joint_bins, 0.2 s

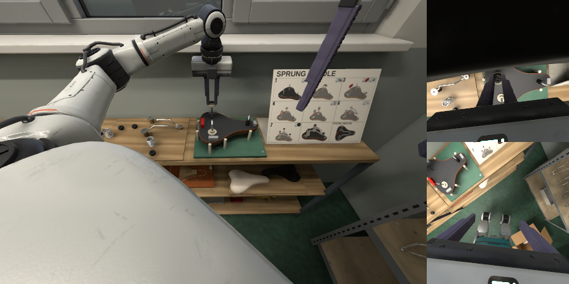R joints 139 8 -100 78 -43 98 -110, 372 10 353, 0 0 -100, 0 -100 0, 128. L joints 92 59 -76 85 82 -103 68, 520 411 159, 10 10 -99, 68 -73 0, 20. Torso joints 280. Base. Camera 130 53 469, 51 46 -73, 67 -75 0

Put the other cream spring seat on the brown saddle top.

129 128 128 126 128 129 127 255 134 129 117 129 132 133 130 0 126 128 128 128
